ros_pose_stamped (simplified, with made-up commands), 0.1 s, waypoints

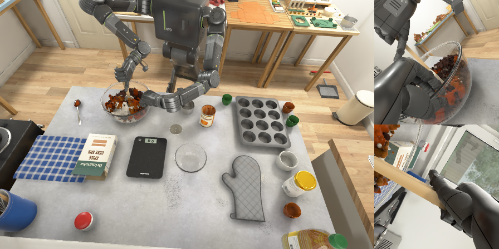R 528 -149 230, 64 -74 -21, 75 66 -3, 0, tips 67 96 77, 23 42 57, 5 44 53, -13 42 46, -29 39 45. L 499 19 103, -11 -40 -91, 23 88 -42, 0, tips 16 -38 124, 22 -54 125, 4 -49 124, -12 -48 122, -27 -52 109. Base. Camera 1067 416 865, -55 -17 -82, -35 94 4
right_pose: {position: {x: 0.5279, y: -0.1489, z: 0.2304}, orientation: {x: 0.312, y: 0.714, z: -0.271, w: 0.566}}
right_gripper: {position: 0.0000}
right_thumb: {thumb_x: 0.0669, thumb_y: 0.0960, thumb_z: 0.0768}
right_index: {index_x: 0.0227, index_y: 0.0420, index_z: 0.0568}
right_middle: {middle_x: 0.0053, middle_y: 0.0440, middle_z: 0.0526}
right_ring: {ring_x: -0.0126, ring_y: 0.0417, ring_z: 0.0465}
right_little: {little_x: -0.0286, little_y: 0.0394, little_z: 0.0449}
left_pose: {position: {x: 0.4989, y: 0.0193, z: 0.1028}, orientation: {x: -0.123, y: -0.969, z: 0.212, w: 0.028}}
left_gripper: {position: 0.0000}
left_thumb: {thumb_x: 0.0159, thumb_y: -0.0379, thumb_z: 0.1237}
left_index: {index_x: 0.0220, index_y: -0.0543, index_z: 0.1253}
left_middle: {middle_x: 0.0043, middle_y: -0.0491, middle_z: 0.1241}
left_ring: {ring_x: -0.0123, ring_y: -0.0481, ring_z: 0.1218}
left_little: {little_x: -0.0272, little_y: -0.0524, little_z: 0.1088}
base: {forward: 0.0000, left: 0.0000, turn_left: 0.000}

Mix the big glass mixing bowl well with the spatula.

right_pose: {position: {x: 0.5362, y: -0.1495, z: 0.2360}, orientation: {x: 0.316, y: 0.701, z: -0.257, w: 0.585}}
right_thumb: {thumb_x: 0.0643, thumb_y: 0.0952, thumb_z: 0.0794}
right_index: {index_x: 0.0233, index_y: 0.0451, index_z: 0.0565}
right_middle: {middle_x: 0.0055, middle_y: 0.0467, middle_z: 0.0532}
right_ring: {ring_x: -0.0125, ring_y: 0.0432, ring_z: 0.0467}
right_little: {little_x: -0.0285, little_y: 0.0396, little_z: 0.0427}
left_pose: {position: {x: 0.4971, y: 0.0178, z: 0.1036}, orientation: {x: -0.127, y: -0.968, z: 0.212, w: 0.029}}
left_gripper: {position: 0.0007}
left_thumb: {thumb_x: 0.0099, thumb_y: -0.0682, thumb_z: 0.1080}
left_index: {index_x: 0.0198, index_y: -0.0386, index_z: 0.1181}
left_middle: {middle_x: 0.0049, middle_y: -0.0401, middle_z: 0.1191}
left_little: {little_x: -0.0267, little_y: -0.0519, little_z: 0.1084}
base: {forward: 0.0001, left: -0.0001, turn_left: 0.000}
